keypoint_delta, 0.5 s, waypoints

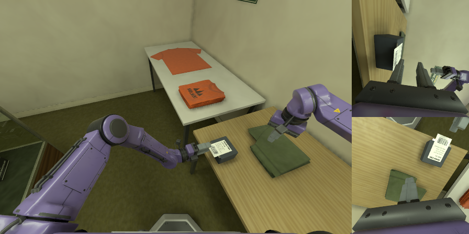R 401 461 296, 0 100 -1, -75 1 66, 0. L 167 618 339, 94 6 33, 6 -100 2, 34. Base. Head 0 48. Camera 742, 0 74 67, 100 0 0

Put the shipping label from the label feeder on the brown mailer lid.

R500500500 L498556490496487502502487504 B500500500
